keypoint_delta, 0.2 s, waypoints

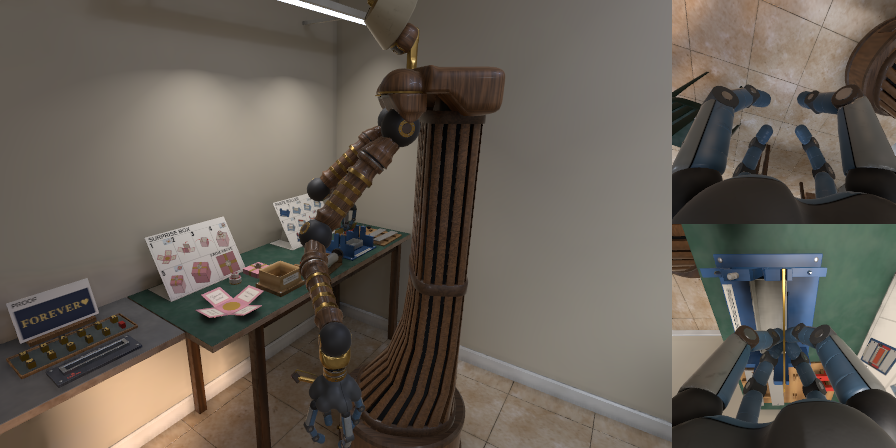R 52 688 2132, -1 100 0, -14 0 99, 4, tips 0 -12 178, 13 0 177, 1 12 177, -11 -1 178. L -1 830 813, 0 100 0, -45 0 90, 59, tips 0 40 179, 39 0 179, 0 -39 179, -39 0 179. Base. Camera 826, 0 30 95, 100 0 0

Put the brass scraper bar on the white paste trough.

R500521500500500505501500496t500512493i488493493m495488493r517500490 L500500500498500504502501496t500500500i501500500m500500500r500500500 B500501500
